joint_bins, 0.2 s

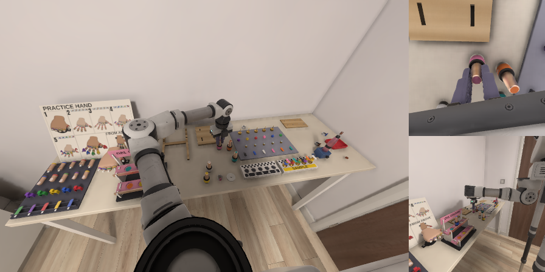R joints -26 93 97 94 87 83 98, 749 -191 61, 0 0 -100, 25 -97 0, 17. Torso joints 633. Base. Head -10 45. Camera 250 -14 627, 70 -12 -71, -17 -98 0

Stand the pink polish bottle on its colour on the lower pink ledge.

126 133 123 130 123 132 128 25 128 128 128 128 128 128
